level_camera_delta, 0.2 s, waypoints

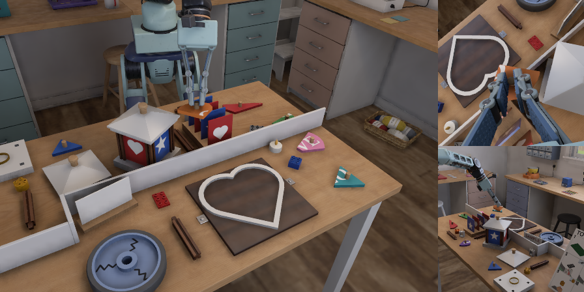R -37 456 773, 2 84 -54, -100 -1 -6, 12. Base. Camera 674, 3 62 79, 100 -4 0

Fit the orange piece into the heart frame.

R531516459498495500488
